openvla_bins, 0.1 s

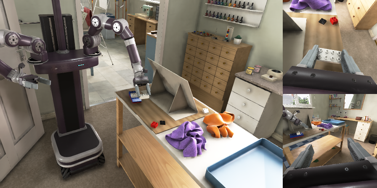R -577 -56 1181, 94 26 -22, -28 26 -92, 94. L 17 5 1323, 22 93 -31, -95 12 -30, 63. Base. Camera 1549, 5 -87 -49

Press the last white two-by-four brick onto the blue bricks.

128 128 128 128 128 128 255 120 119 140 129 131 129 144 128 128 128
